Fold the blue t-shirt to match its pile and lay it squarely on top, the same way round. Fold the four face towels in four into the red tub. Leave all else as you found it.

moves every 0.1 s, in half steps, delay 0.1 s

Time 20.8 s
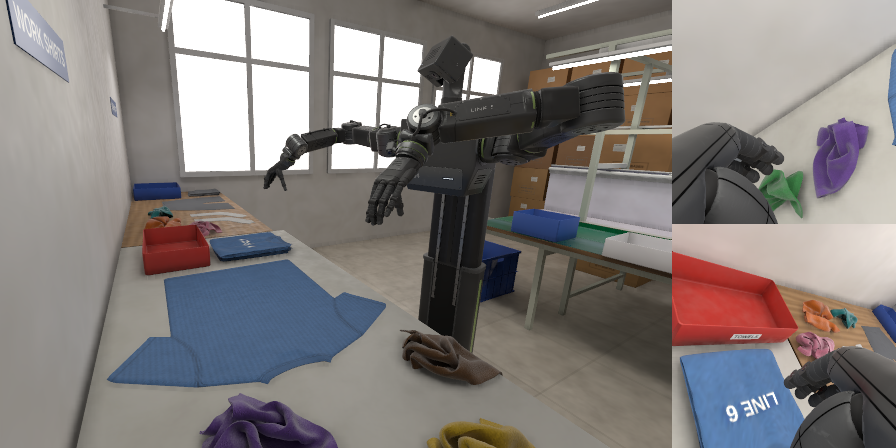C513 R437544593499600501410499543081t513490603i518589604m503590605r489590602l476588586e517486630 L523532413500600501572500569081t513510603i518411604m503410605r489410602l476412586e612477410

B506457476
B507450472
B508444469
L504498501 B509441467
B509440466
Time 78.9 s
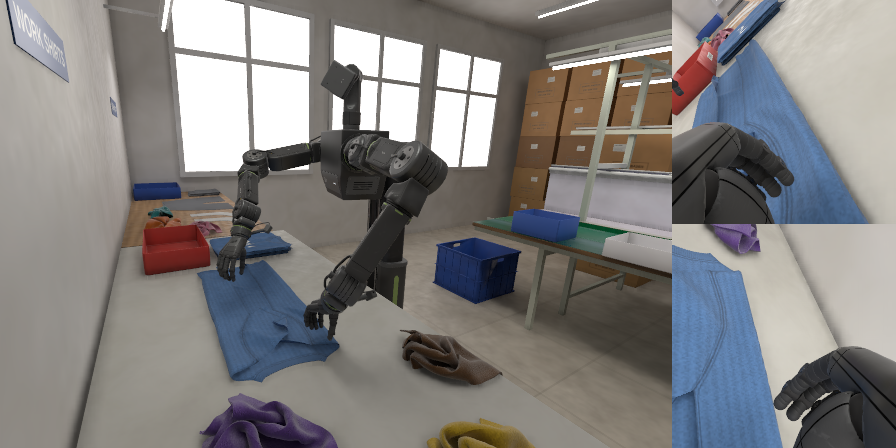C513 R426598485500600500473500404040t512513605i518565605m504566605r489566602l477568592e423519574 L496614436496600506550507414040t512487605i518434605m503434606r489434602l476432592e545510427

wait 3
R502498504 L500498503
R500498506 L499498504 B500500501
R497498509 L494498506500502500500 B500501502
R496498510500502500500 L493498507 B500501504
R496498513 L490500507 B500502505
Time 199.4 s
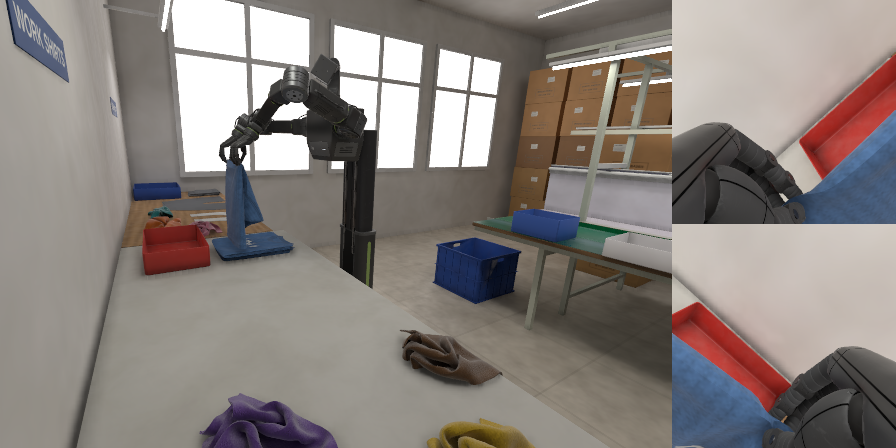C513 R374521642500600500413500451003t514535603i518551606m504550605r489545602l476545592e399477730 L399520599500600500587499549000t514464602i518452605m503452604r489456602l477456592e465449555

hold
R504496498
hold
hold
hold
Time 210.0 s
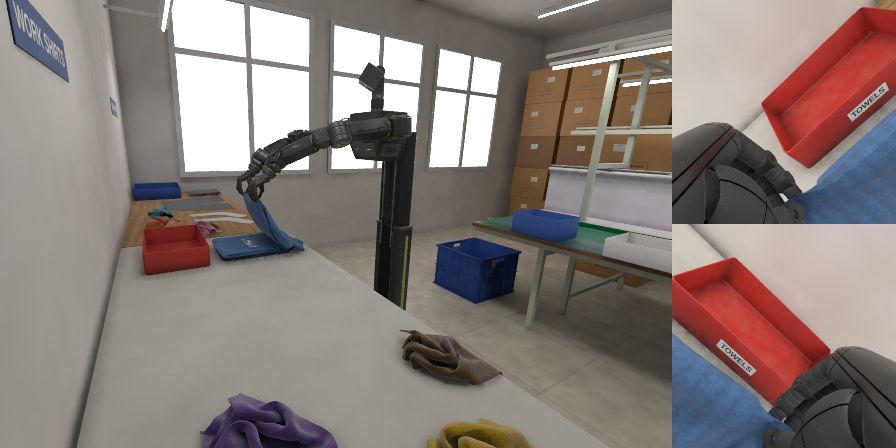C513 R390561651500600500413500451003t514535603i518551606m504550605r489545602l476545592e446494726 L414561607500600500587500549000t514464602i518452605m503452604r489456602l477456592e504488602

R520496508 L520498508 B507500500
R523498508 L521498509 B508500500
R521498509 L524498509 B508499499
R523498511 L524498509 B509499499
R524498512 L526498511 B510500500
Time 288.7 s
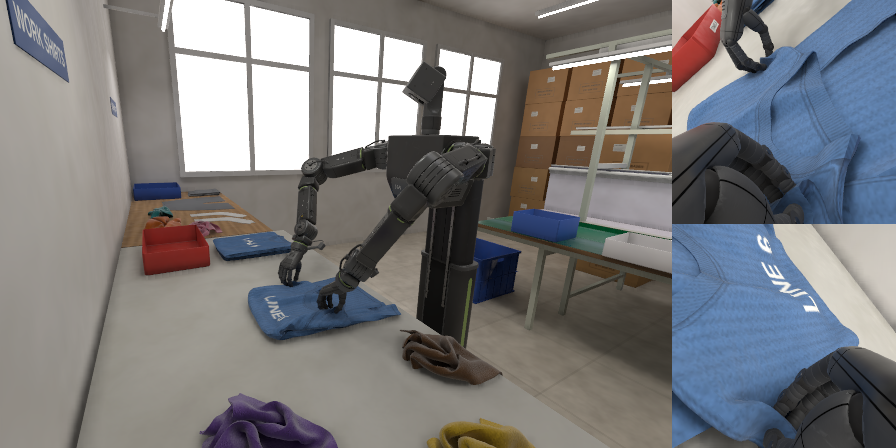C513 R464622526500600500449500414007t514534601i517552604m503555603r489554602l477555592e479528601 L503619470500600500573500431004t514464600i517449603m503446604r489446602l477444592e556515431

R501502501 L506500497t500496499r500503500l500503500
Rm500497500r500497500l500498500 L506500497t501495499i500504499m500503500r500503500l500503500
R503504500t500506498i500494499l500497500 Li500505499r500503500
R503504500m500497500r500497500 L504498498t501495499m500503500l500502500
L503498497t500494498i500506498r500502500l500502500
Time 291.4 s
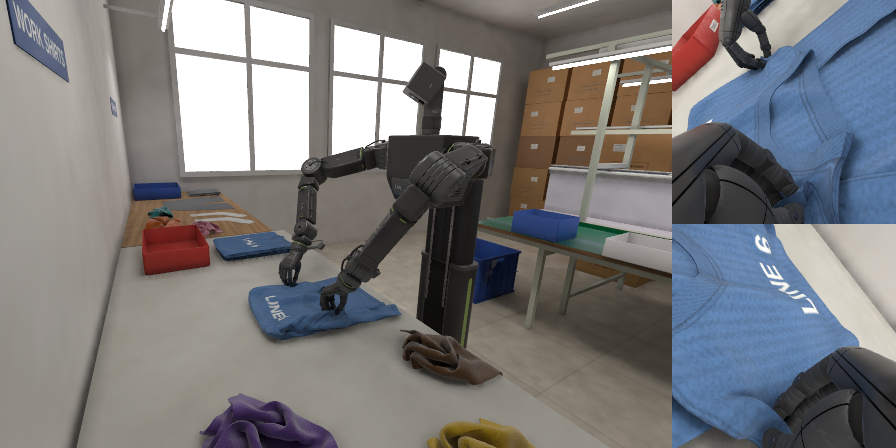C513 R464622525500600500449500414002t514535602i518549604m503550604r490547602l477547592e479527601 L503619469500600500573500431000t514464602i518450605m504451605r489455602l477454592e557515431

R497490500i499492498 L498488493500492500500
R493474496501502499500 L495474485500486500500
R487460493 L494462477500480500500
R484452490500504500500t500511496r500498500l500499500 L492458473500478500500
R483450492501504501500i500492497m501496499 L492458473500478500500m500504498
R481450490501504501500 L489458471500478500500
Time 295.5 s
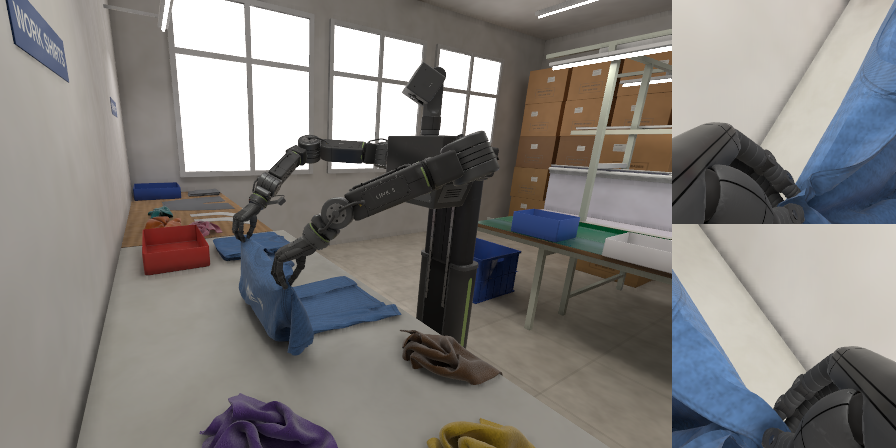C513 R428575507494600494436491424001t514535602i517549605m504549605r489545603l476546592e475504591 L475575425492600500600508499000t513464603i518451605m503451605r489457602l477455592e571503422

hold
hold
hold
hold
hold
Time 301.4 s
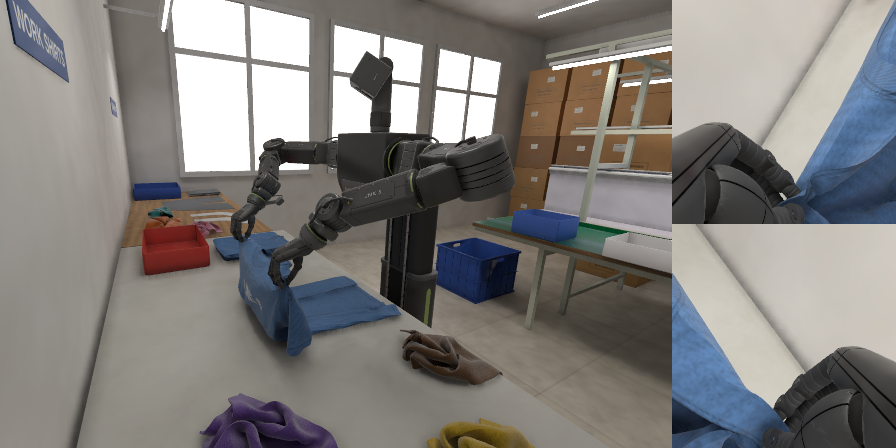C513 R427575507494600494435491425001t514535602i517549605m504549605r489545603l476546592e439508598 L474575424492600500600508499000t513464603i518451605m503451605r489457602l477455592e562506390

hold
hold
hold
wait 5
R486502492497502503500 L486502492500496503500
R469504484496504504500 L471504481500492506500
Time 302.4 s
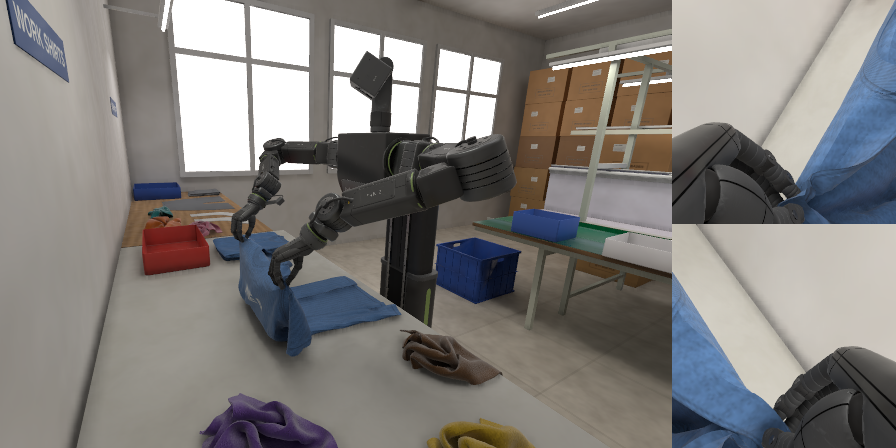C513 R427575507494600494435491425001t514535602i517549605m504549605r489545603l476546592e439508598 L474575424492600500600508499000t513464603i518451605m503451605r489457602l477455592e562506390

R456508477494506506500 L458508474499490507500
R451510473494508506500 L454510470499488507500
R451514473493508504500 L454514470499488510500
R453516474494508506500 L456514471499486510500
R453516474494508506500 L457516473499488510500
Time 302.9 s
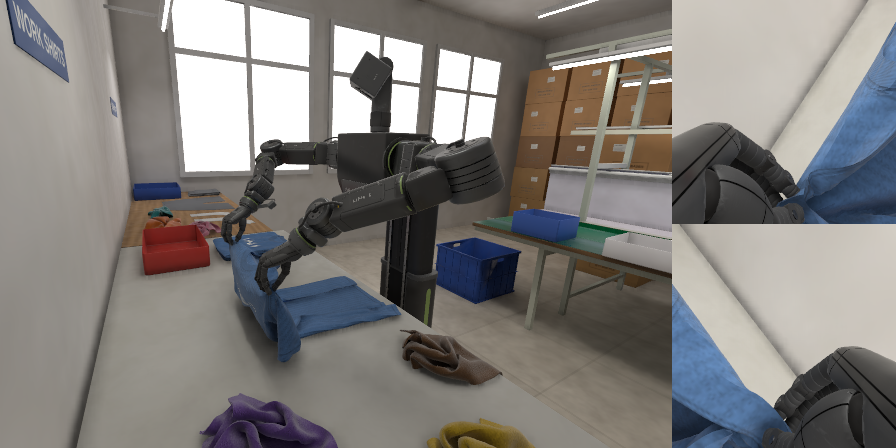C513 R418577501491599491432487428001t514535602i517549605m504549605r489545603l476546592e436510593 L465578418487599499599513507000t513464603i518451605m503451605r489457602l477455592e556508390

R454518476494508506500e485510469 L457516473500488508500
R454520476493506507500e487512468 L458520474499488507500
R456524477494506506500 L457524473499488507500
R456528477494506506500 L458528474497488509500
R456530477494506506500 L458530474497490509500
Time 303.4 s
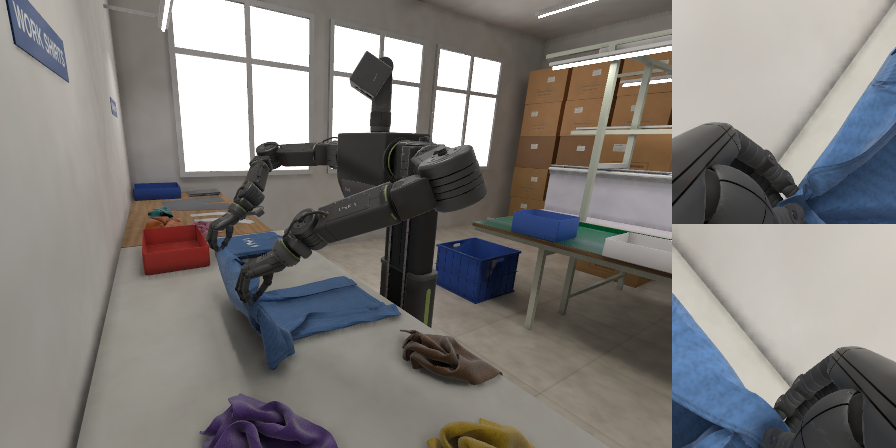C513 R408582496487598487429481432001t514535602i517549605m504549605r489545603l476546592e434513586 L455582413482598497597518515000t513464603i518451605m503451605r489457602l477455592e549512390

R458534477494506506500 L460534475497490509500
R458536477494504506500 L460536475497490509500
R457540478494506506500 L460542475497488509500e459532511
R458542477494506506500 L460544475497488509500e458532512
R458544477495506509500 L461546477499490507500e458540515
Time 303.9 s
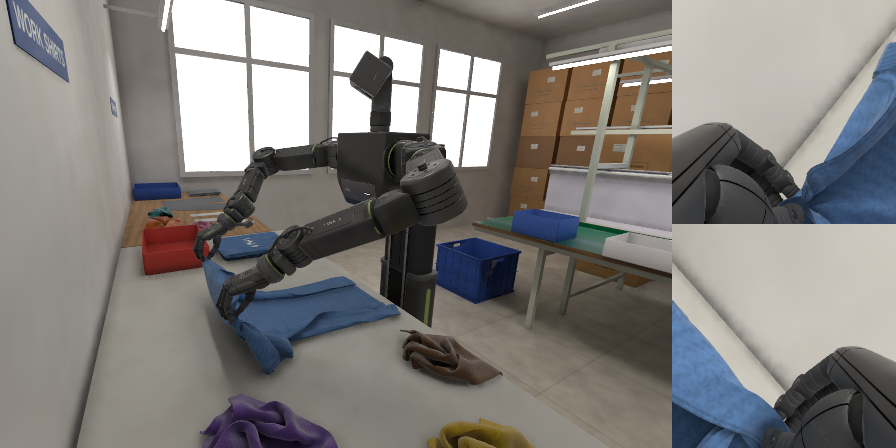C513 R399589491483597484427477435001t514535602i517549605m504549605r489545603l476546592e432519580 L446589407477597495595524522000t513463602i518451605m503452604r489457602l477455592e541519392

R460546478495504509500 L461546477499490507500e462544516
R460546478496504507500 L461546477499490507500
R460546478494506506500 L460546475497490509500
R458548477494506506500e502538452 L458546477496490507500
R458550477496508504500e503540448 L458548477497488506500
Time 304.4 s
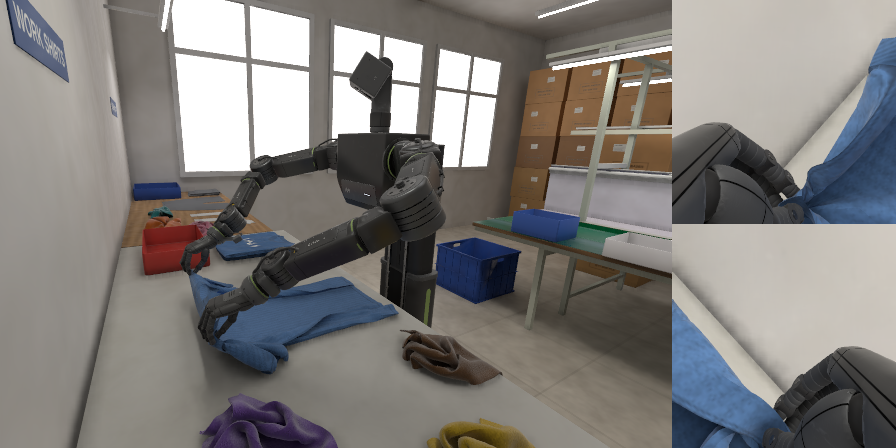C513 R390599486478596482426472439001t514535602i517549605m504549605r489545603l476546592e432527572 L437599402473596492592528528000t513463602i518451605m503452604r489457602l477455592e534528396

R458550477496508504500e506542445 L458550477497488506500
R458552477497508506500 L460552478497488506500
R460554478497508506500 L461554477497488506500
R460556478497508506500 L461554477497488506500
R460558478496508504500 L461558477496490504500
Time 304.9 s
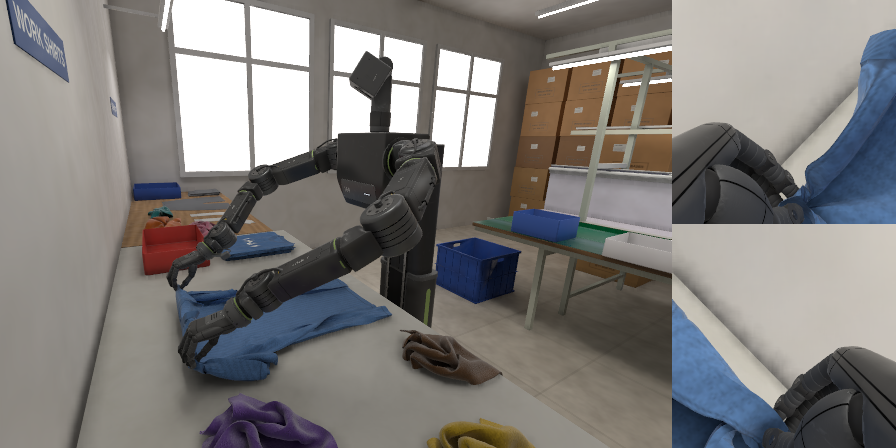C513 R380611480474595481424468444001t514535602i517549605m504549605r489545603l476546592e434536561 L428611397470595488588532535000t513463602i518451605m503452604r489457602l477455592e526538403

R461556480496508504500 L463554478496490504500
R474540486 L473540485497492503500
R486522495500504503500
hold
R501500501
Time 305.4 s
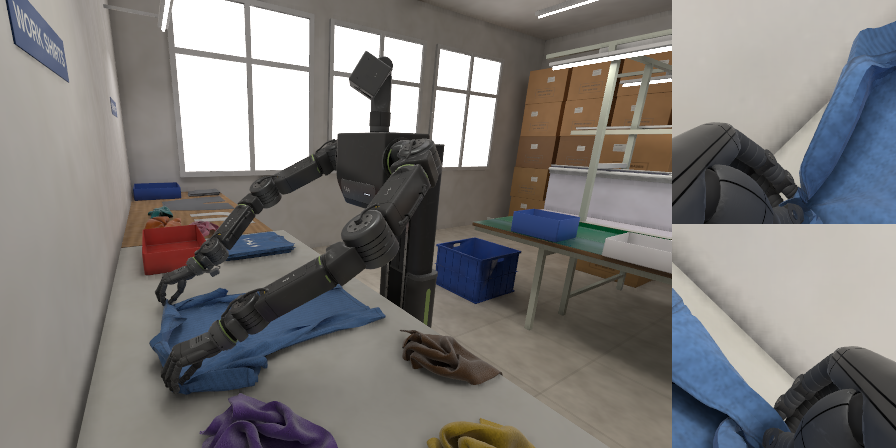C513 R375619477472594480423466447001t514535602i517549605m504549605r489545603l476546592e438544552 L422619393469594486586534539000t513463602i518451605m503452604r489457602l477455592e519545410

hold
hold
hold
hold
hold
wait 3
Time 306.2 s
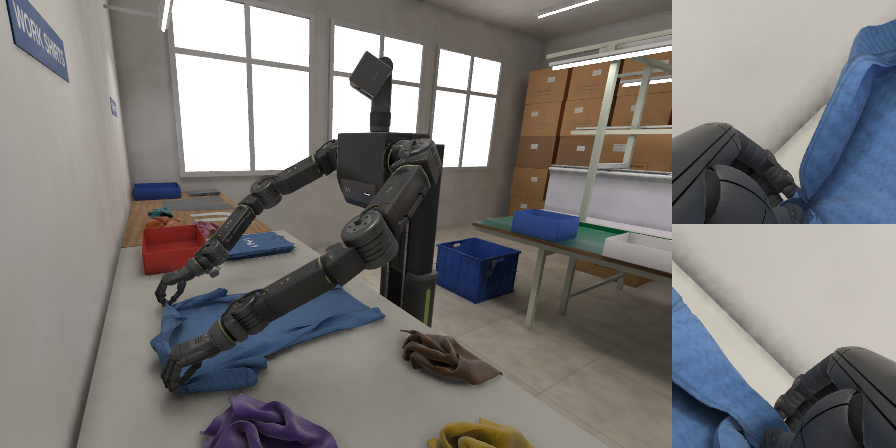C513 R375619477472594481423466447001t514535602i517549605m504549605r489545603l476546592e438544552 L422619393469594486585534539000t513463602i518451605m503452604r489457602l477455592e519545410

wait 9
R500498500 L500498500
R497498500t500508497i500493497m500497499r500500499l500501500 L499498499t501492497i499508497m501503499r500499500l500499500
R496498499t499499500i500499499m500501500r500505500l500505500 L496498499t500502500i500501499m500498500r500493500l500494500
R493498496t499493502i500502500m500503501r500507500l500506500 L493498496t500507502i500499500m500497501
R490498493499500501500t499485502i500509500m500509500r500511500l500509500 L490498493500500503500t500515502i500492500m500491500r501489500l499489500
R489498492497500503500t499490501i500504500m500504500r500505500l500506500 L487498493499500504500t500510502i500496501m500496501r501496500l500495500
R487496490496500504500t499488501i500508500m500507500r500508500l500509500 L486496492t500510500i500493500m500493500r500492500l500493500
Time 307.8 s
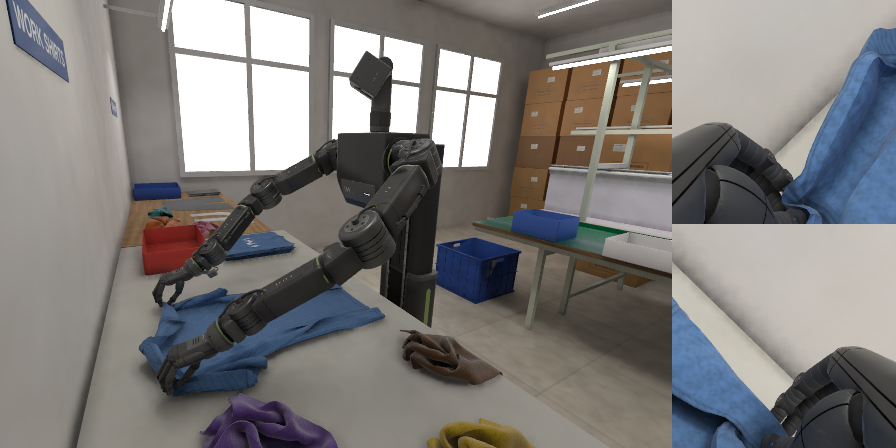C513 R373619476471594480423465447018t513525604i517555605m504555605r489554602l476554592e438544550 L420619392468594486585535539016t513475605i518446605m503446605r490447602l476445592e518545412

R486492492t500496500i500501500m500501500r500503500l500504500 L486494492497500506500t500502500i500499500m500499500r500498500l501498500
R487488493497500503500t500491500i500506500m500506500r500507500l500508500 L486488492t500506500i500494500m500494500r500493500l501493500
R489478495t500495500i500502500m500502500r500502500l500503500 L490480493t500501500i500498500m500499500r500498500l501497500
R493460496t500491500i500506500m500506500r500506500l501507500 L494460497t500506500i500493500m500493500r500493500l500493500
R501440501t500497500e474454522 L501440501t500505500l500494500e505452466
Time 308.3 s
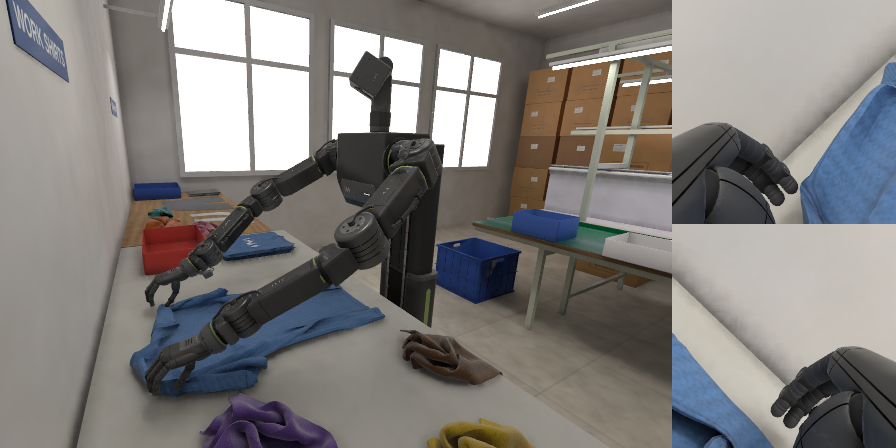C513 R370616474470593479423463448032t512515604i518560605m504560605r489560603l476562592e438544548 L417616390466593485584538539027t513480605i518441605m503441605r490441602l477439592e516545413

R517420511501500499500t500499500e463430545 L517418511501500496500r500495500
R533406521506500494500t500502500 L536408518504500493500
R542412540507498490500 L557414516505502489500
R547426558510494487500 L574428510505506486500
R547442570510492487500 L582440507507508484500
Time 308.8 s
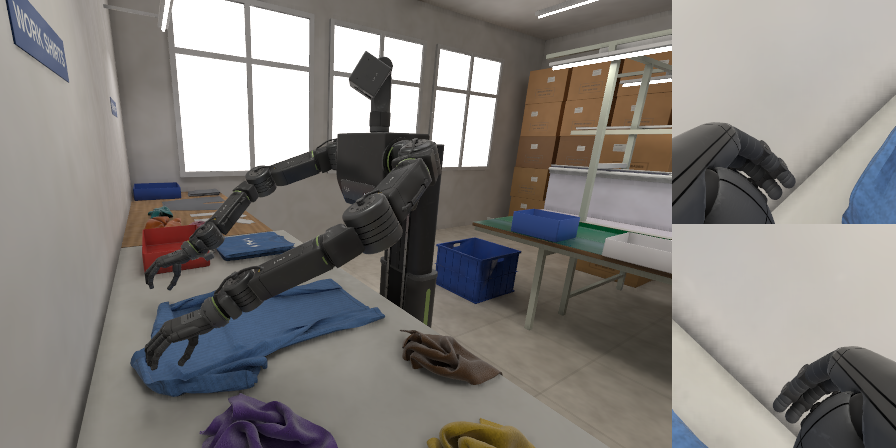C513 R374601478472594481423466447036t513515604i518563605m504563605r489564602l477566592e431529561 L422601392469594486586534539036t512484605i518437605m503437605r490436602l477434592e524530401

R547448573510492487500 L585448504507508484500
R547454575510492487500 L586452505507508484500
R547458575511492486500e503436572 L586456505507508484500e563438469
R550464578511492486500e509440569 L589462508507508484500e565440473
R550466578511492486500e513446568 L589466508507508484500
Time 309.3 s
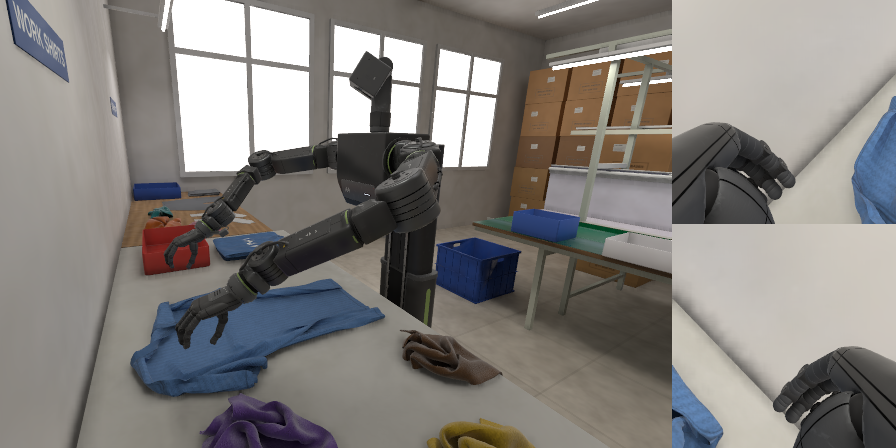C513 R383591492481597486423476440036t513515604i518563605m504563605r489564602l477566592e431516577 L439591393478597491591524535036t512485605i518437605m503437605r490436602l477434592e538517393

R551470580510492487500e518454570 L591472512507508484500
R553474581510492487500e521456570 L591474512507508484500
R554478582510492487500e526466572 L592478516507508484500
R557480582511492486500e533478576 L592480516507508484500
R558482584511492486500e540490580 L595482519507508484500
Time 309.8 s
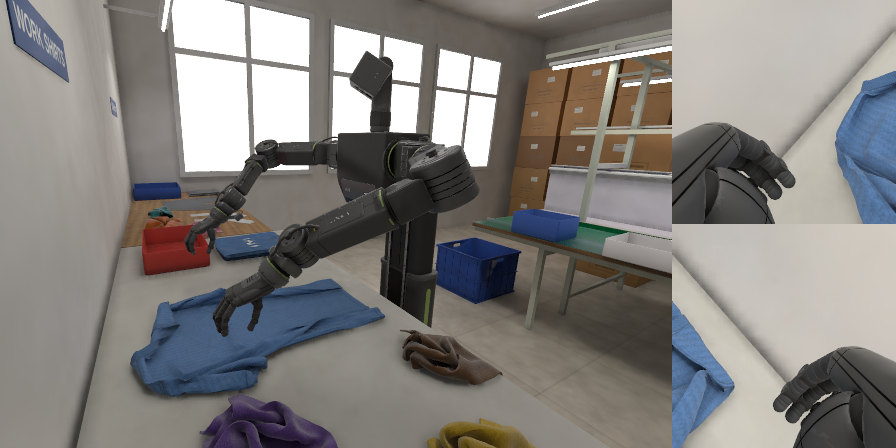C513 R394586509490599492425487435036t513515604i518563605m504563605r489564602l477566592e436508593 L458586396488599496594513531036t512485605i518437605m503437605r490436602l477434592e552509390

R560484585510492487500e548498582 L597484521504508484500e582492501
R560488588511492488500e553500581 L598488522504508484500e586502502
R558490584511492488500e555504578 L594490523504508484500
R544494561 L568494516
L538496509
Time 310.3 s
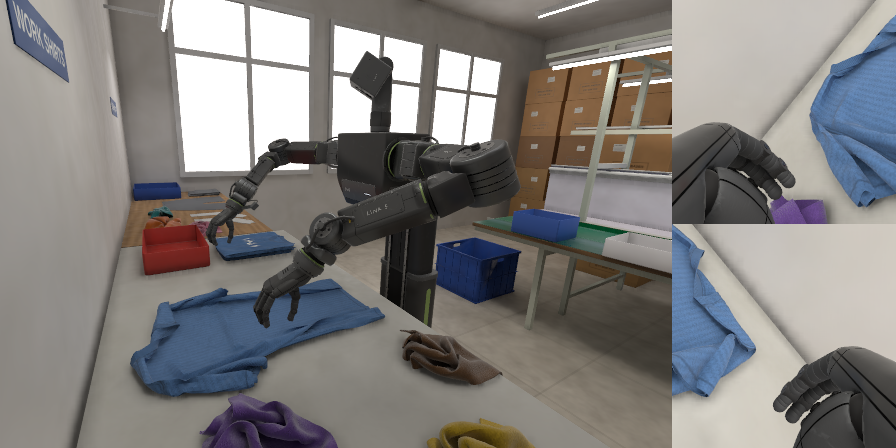C513 R406583526498600499428498431036t513515604i518563605m504563605r489564602l477566592e447508609 L477583400498600499596502526036t512485605i518437605m503437605r490436602l477434592e569508391

L513500504503502497500
hold
L500500500
hold
hold
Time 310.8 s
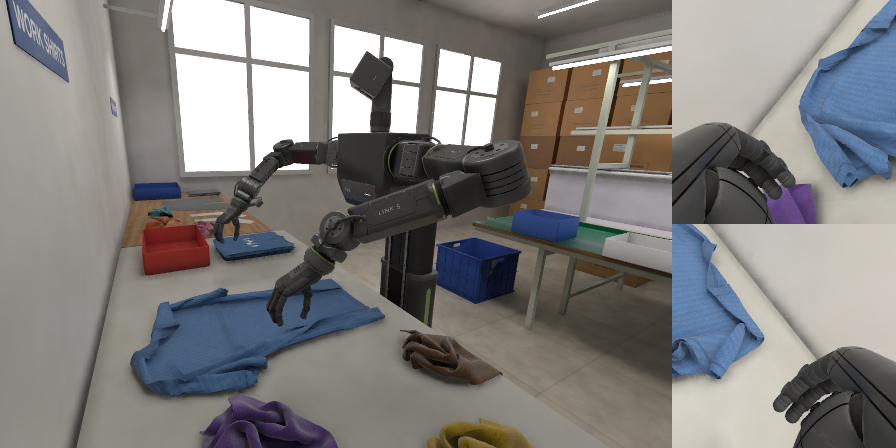C513 R407583528500600500428500430036t513515604i518563605m504563605r489564602l477566592e448509610 L480583400500600500597500525036t512485605i518437605m503437605r490436602l477434592e570508391

L508514532500504500500t500502500i500498500m500499500r500499500l500499500
L510532562500510500500m500498500r500498500l500498500
L513548587500514500500t500503500i500498500
R501500501 L513550596500516500500i500498500m500498500r500498500
L515550597500516500500t500502500i500498500m500498500r500498500l500498500
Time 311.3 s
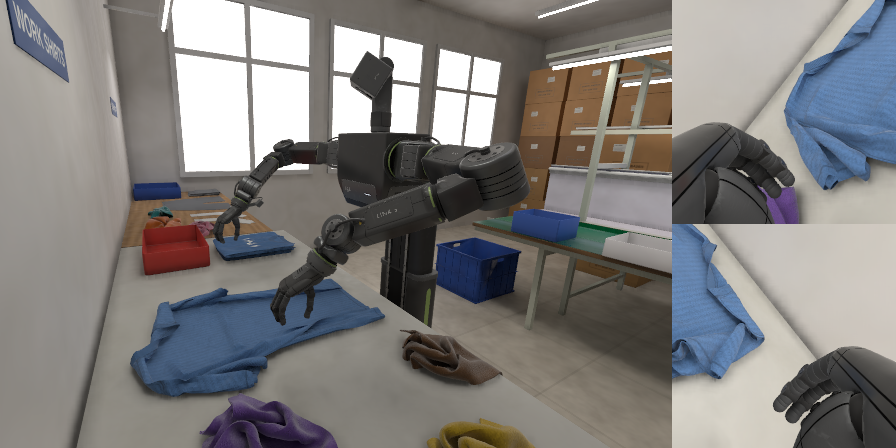C513 R407583528500600500428500430036t513515604i518563605m504563605r489564602l477566592e448509610 L481589412500600500598500519040t512487605i518435605m503435605r490434602l477432592e567511391

L515548597500516500500t500502500i500498500m500498500
L513546596500516500500t500502500i500498500m500498500r500498500l500498500
L512544595500514500500t500502500i500498500m500498500r500498500l500498500e449536501
L512542595501516501500t500502500i500498500m500498500r500498500e445534503
L512540595501516501500t500502500i500498500m500498500r500498500l500498500
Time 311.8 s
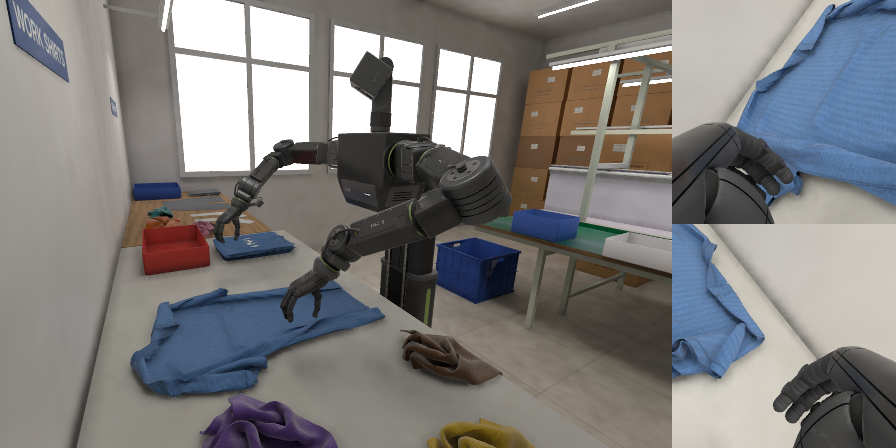C513 R407583529500600500428500430036t513515604i518563605m504563605r489564602l477566592e448509610 L484599431500600500600500508046t512490605i518432605m503432605r489431602l477429592e558518390

L512538595501516501500t500502500i500498500m500498500r500498500l500498500
L512536595500516500500t500502500i500498500m500498500r500498500
L512534595500518500500t500502500i500498500m500498500r500498500l500498500
L511532599501520501500t501503500i500498500m500498500r500498500
L512530603500524503500i500498500m500498500r500498500l500499500
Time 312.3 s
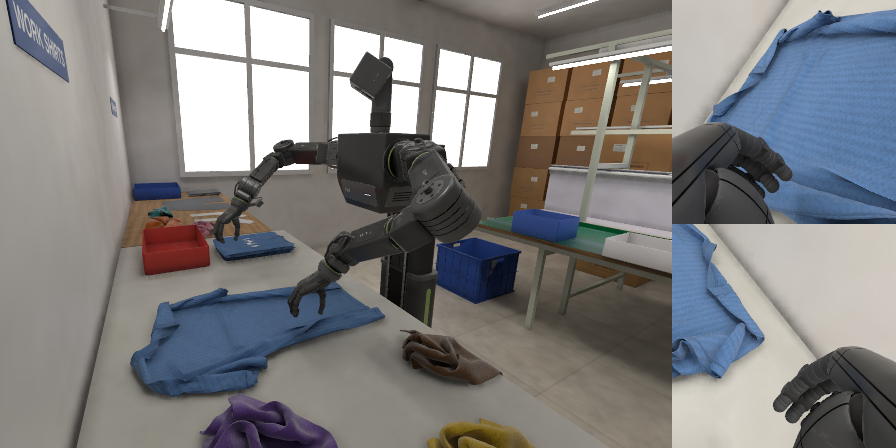C513 R407583529500600500428500430036t513515604i518563605m504563605r489564602l477566592e448509610 L486606448500600500600500498050t512492605i518429605m503429605r489429602l476426592e547528393

L512528609502524504500t500503500i500498500m500497500r500497500l500499500e434554531
L514528610502524504500t500502500
L512526606503524503500t500502500i500498500r500498500l500498499
L511526599501526501500
L508524588500526503500t500502500i500497500m500498500r500498500l500498499
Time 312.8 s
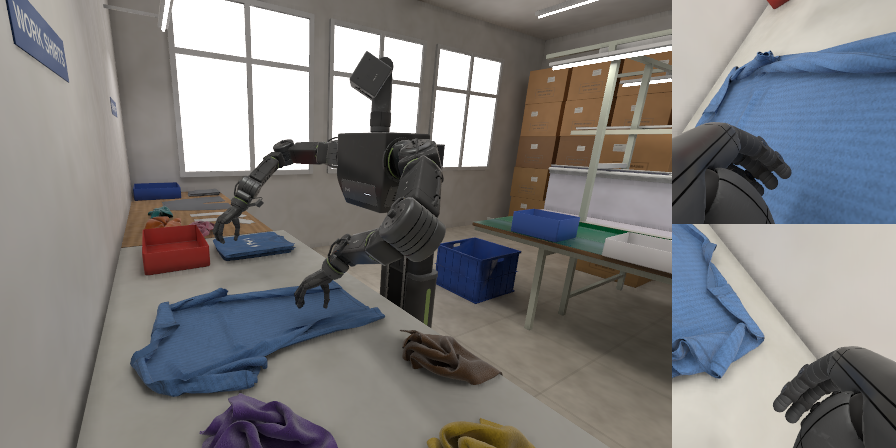C513 R407583529500600500428500430036t513515604i518563605m504563605r489564602l477566592e448509610 L487612470498600501598502481056t513495605i518427605m503426605r489426602l477425592e534539400

L506524572500526503500l500497499e453532535
L503524555500522503500
L499524535501516501500
L498526523
L496526516
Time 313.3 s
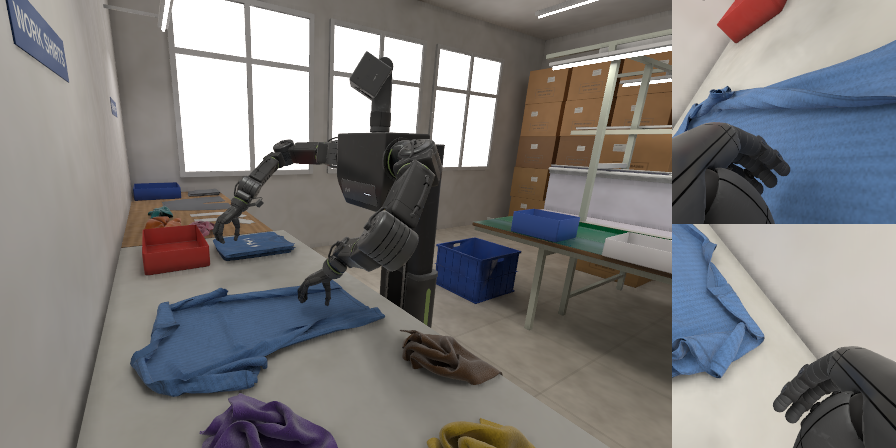C513 R407583529500600500428500430036t513515604i518563605m504563605r489564602l477566592e448509610 L488617483497600501594503466060t513497605i518424605m503424605r489424602l477424591e527545406

L497524511
L497524509
L500522506
L510518507
L520508511
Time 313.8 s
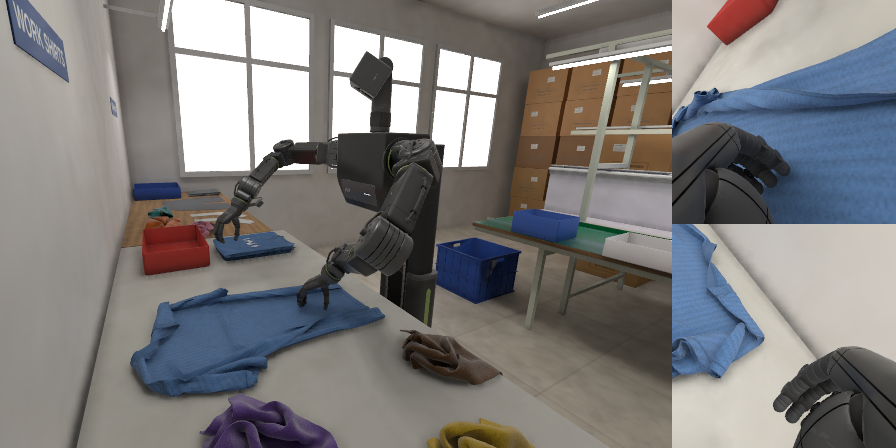C513 R407583529500600500428500430036t513515604i518563605m504563605r489564602l477566592e448509610 L487622485497600501594503465060t512497605i518424605m503424605r489424602l477423591e526548409

L527504512e503510506
L531504516
L531504516t503501500
L533504518
L533504515t504502500
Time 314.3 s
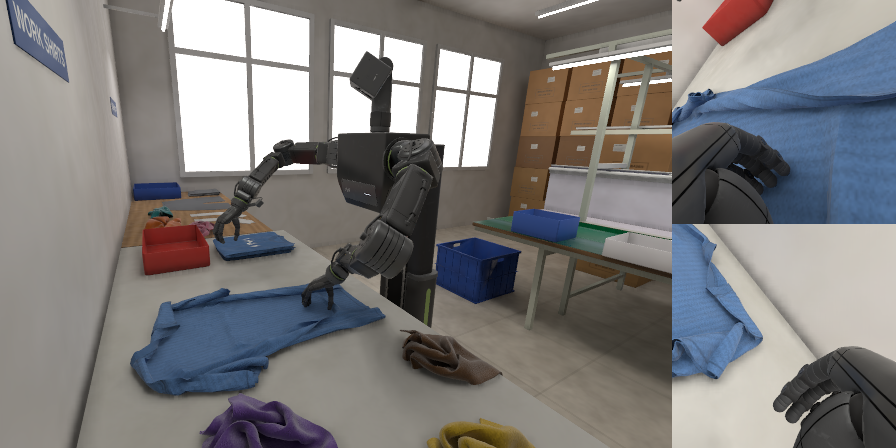C513 R407583529500600500428500430036t513515604i518563605m504563605r489564602l477566592e448509610 L491622488497600501594503465059t510496604i518424605m503424605r489424602l477423591e527551410

L534502516
L534502516t505502500
L533502515t505502500
L533504515
L533504515
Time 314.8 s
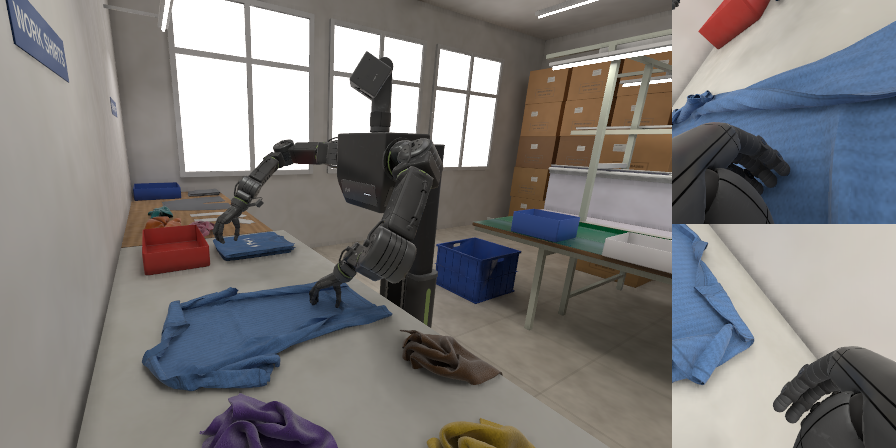C513 R407583529500600500428500430036t513515604i518563605m504563605r489564602l477566592e448509610 L497622491497600501594503465060t513497604i518424605m503424605r489424602l477423591e530554411

L534504516t503502500
L533500515
L521484507499500499500e520510500
L511466497497500494500t501499500i500502500m500503500r500502500l500501500
L504454482t499494500m500501500r500505500l500504501
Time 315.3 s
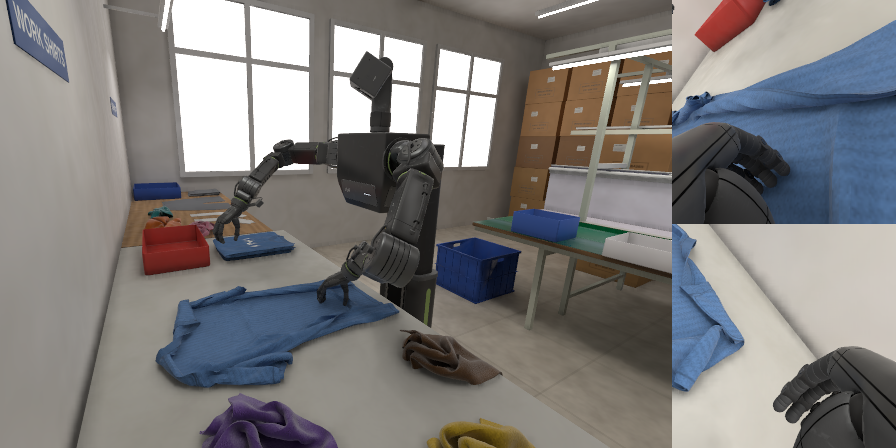C513 R407583529500600500428500430036t513515604i518563605m504563605r489564602l477566592e448509610 L503620493499600501594502465061t515498604i518424605m503425605r489424602l477424591e533556412

L504456470t498487500i499505500m500503500
L506462450t498497500i500502500r500501500l499500500
L513468435t499497500i500504500m500505500r500504500l499500499
L518472415i500501500m500502500l499500499e558428437
L522476399t500494500i500502500r500505500l500501499e581416433
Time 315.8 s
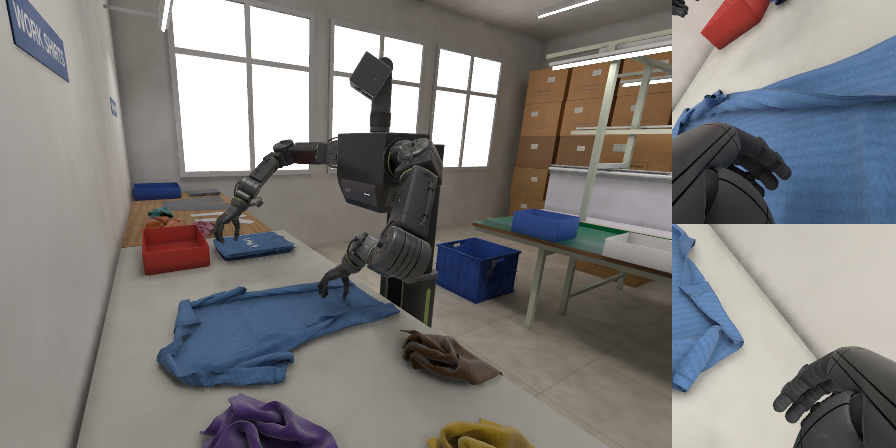C513 R407583529500600500428500430036t513515604i518563605m504563605r489564602l477566592e448509610 L504613483500600500594500465049t513490604i518429605m503429605r489430602l477431593e539548403

L524482382t500499500i500502500m500502500r500501500l500495498e615410438
L527488376t500498500i500505500m500505500r500502500l499497498e629410449
L521492406i500501500m500501500l499498498e601434470
L513496446t500492500i500503500m500501500l499501498
Lt500499500i500502500m500502500l500496498
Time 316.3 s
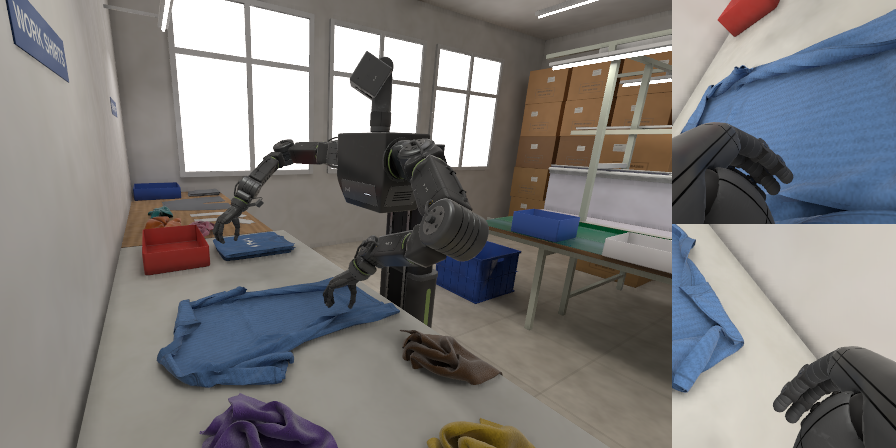C513 R408583529500600500428500430036t513515604i518563605m504563605r489564602l477566592e448509610 L508610463500600500594500465042t513486604i518432605m503432605r489433603l477432593e559532394

Lt500495500i500504500l500500499
Lt500503500i500501500
Lt500503500
hold
L501500501 B500500501
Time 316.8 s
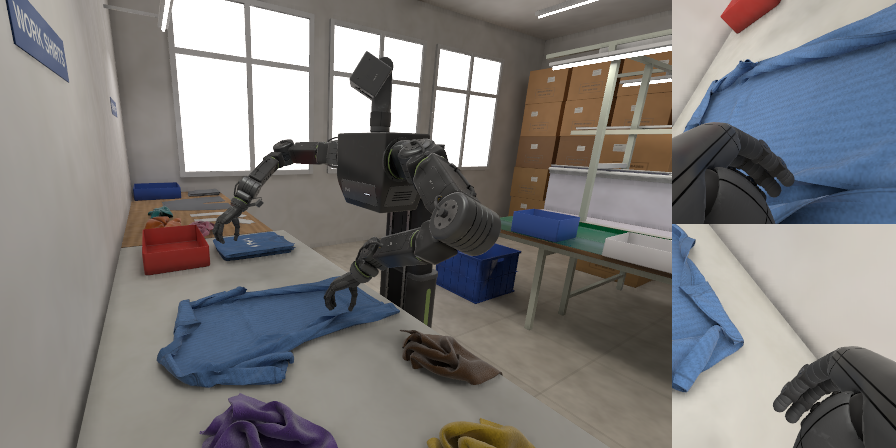C513 R407583529500600500428500430036t513515604i518563605m504563605r489564602l477566592e448509610 L508610462500600500594500465040t513486604i518434605m503434605r489433603l477432592e560532394

L499500501500502500500 B500500503
L497500503 B499500504
L494500503 B499500505
L493498504500502500500 B499500506
L490498504500504500500 B499500508
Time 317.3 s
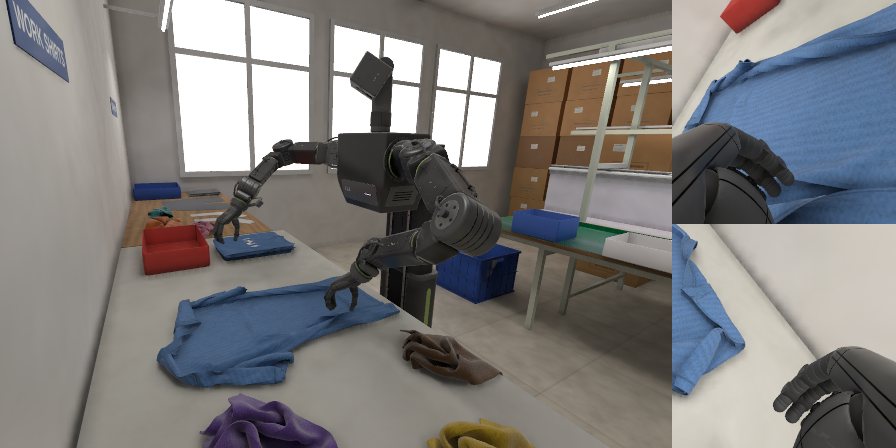C513 R408583527500600500429500429036t513515604i518563605m504563605r489564602l477566592e447509609 L508610462500600500594500466040t513487604i518434605m503434605r489433603l477432592e561532394

L487500505500506500500 B498501510
L486500506500506500500 B498501511
L486500506500506500500 B498501512
L485498507500506500500 B498500513
L482498507500506500500 B498500514
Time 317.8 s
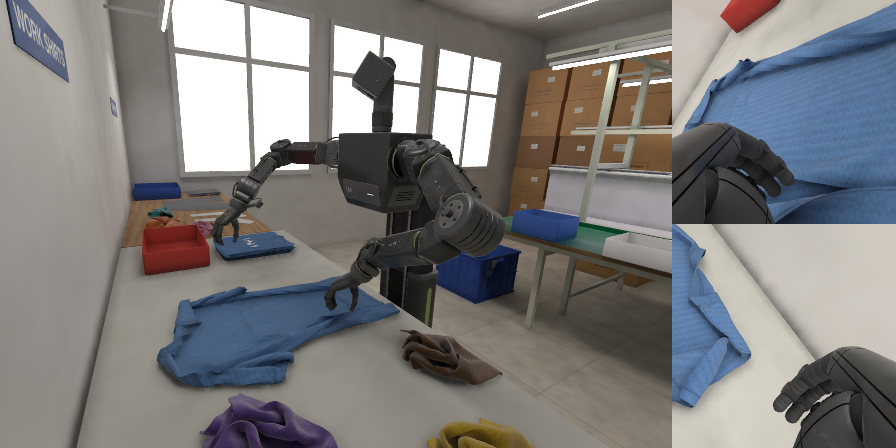C513 R408583522500600500432500427036t513515604i518563605m504563605r489564602l477566592e444509605 L508610462500600500594500465040t513487604i518434605m503434605r489433603l477432592e563532395

L480498509500508500500 B497500515
L478500509500508500500 B497501516
L479500510500508500500 B497501517
L476500510501508501500 B497501519
L473500510501510501500 B497500520
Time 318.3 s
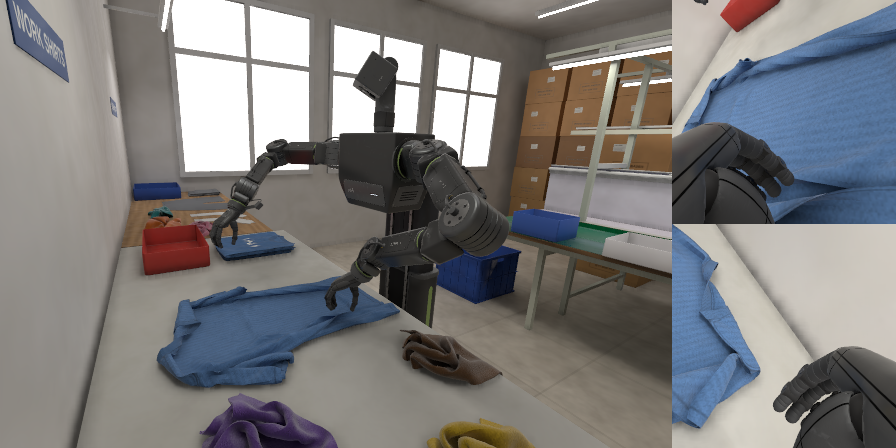C513 R410583515500600500436500423036t513515604i518563605m504563605r489564602l477566592e441509599 L509610462500600500594500466040t513487604i518434605m503434605r489433603l477432592e566532396

L472498512500510500500 B497500520
L472498512500512500500 B496501521
L471498513500510500500e453494500 B496501522
L471500513499512501500e450494500 B496501523
L471500513499512501500 B496501523
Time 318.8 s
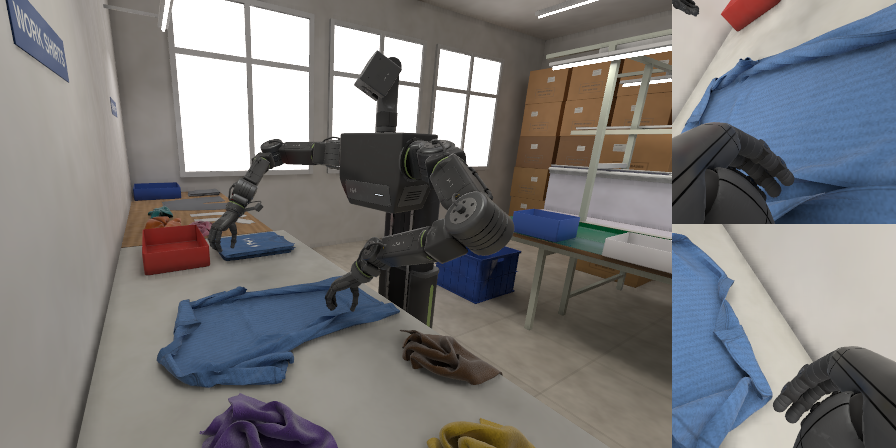C513 R412583505500600500442500418036t513515604i518563605m504563605r489564602l477566592e437509591 L509610462500600500594500466040t513487604i518434605m503434605r489433603l477432592e569532398

L466500512500512500500 B496501524
L468498513500512500500 B496501524
L465498513500512500500 B496501525
L466498515500512500500 B496501525
L466498515501512501500 B496500526
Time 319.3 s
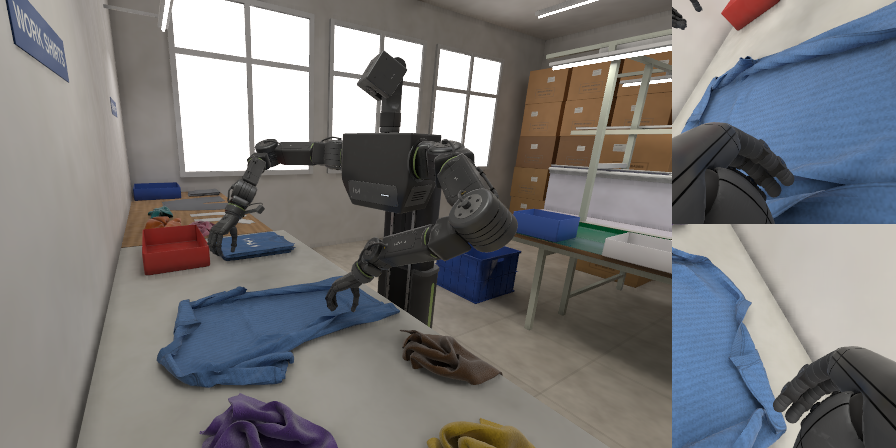C513 R417583493500600500451500413036t513515604i518563605m504563605r489564602l477566592e433509582 L509610462501600500594499466040t513487604i518434605m503434605r489433603l477432592e572531401

L464498515501512501500 B495500526
L464500515500514500500 B495501526
L464500515499514501500 B495501526
L465498513499514501500 B496501526
L465498513500512500500 B496501526
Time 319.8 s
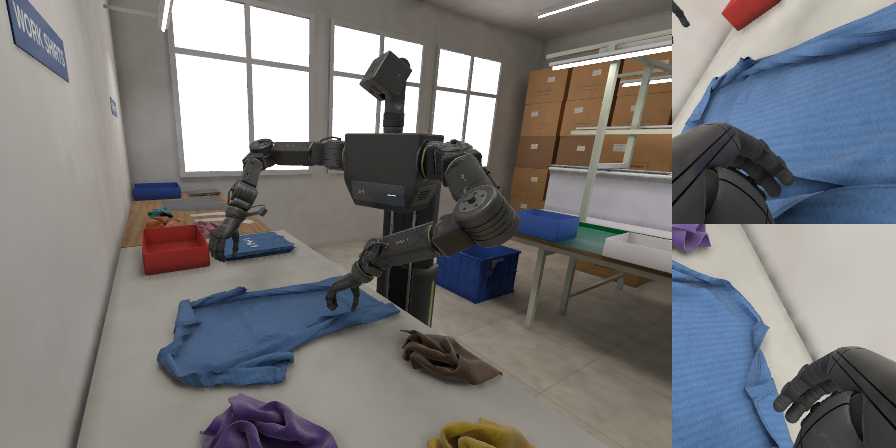C513 R422583483500600500458500409036t513515604i518563605m504563605r489564602l477566592e430509572 L509610462500600500594500466040t513487604i518434605m503434605r489433603l477432592e575529405

L464498515500512500500e442484505 B496501526
L465498516500512500500 B495501526
L465500516500514500500 B495501525
L466498515500514500500 B496501525
L468498513501512501500 B496500524
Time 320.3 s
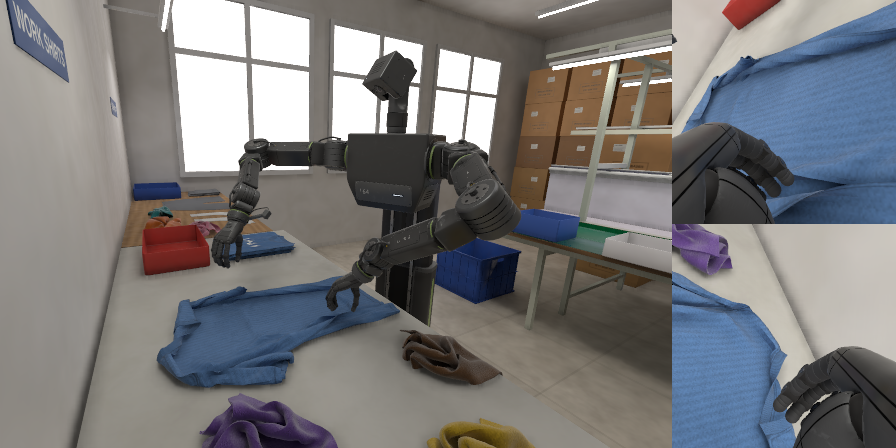C513 R428583472500600500467500406036t513515604i518563605m504563605r489564602l477566592e428509562 L509610462501600500594499467040t513487604i518434605m503434605r489433603l477432592e577526410

L466498512501512501500 B496500524
L468500513499512501500 B496501524
L469500515499512501500 B496501523
L471500513499512501500 B496501522
L472498512500510500500 B496501522
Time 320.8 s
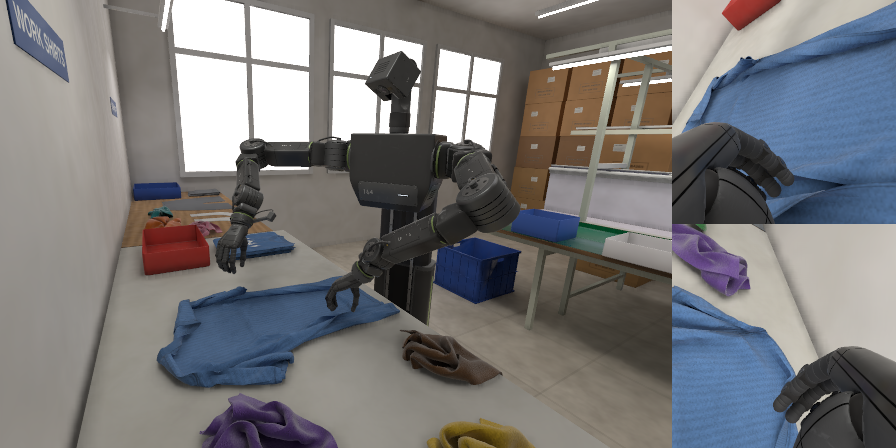C513 R435583463500600500475500403036t513515604i518563605m504563605r489564602l477566592e427509552 L509610462500600500594500466040t513487604i518434605m503434605r489433603l477432592e579524414

L471498513500510500500 B497501521
L472498512500510500500 B497500520
L475498512501510501500 B497500519
L475498509500510500500 B497501518
L479498510500508500500 B497501517
